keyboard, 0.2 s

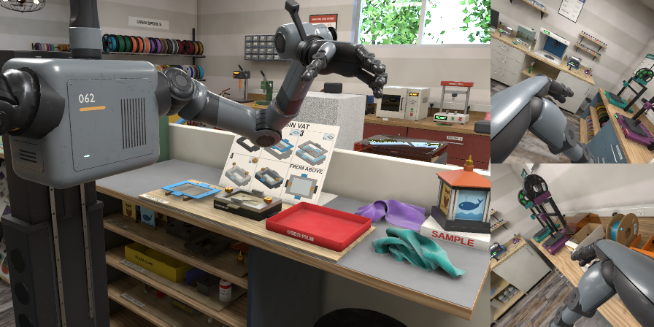R -383 118 311, 89 46 4, -1 9 -100, 96, tips 17 -13 122, 29 106 124, 6 107 125, -18 107 121. L 167 18 710, -19 44 -88, -97 5 23, 96, tips 17 13 122, 29 -106 123, 6 -107 125, -18 -107 121. Base. Camera 473, 1 24 97, 100 -2 0

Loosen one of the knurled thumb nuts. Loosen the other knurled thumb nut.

B 29 0 0.0
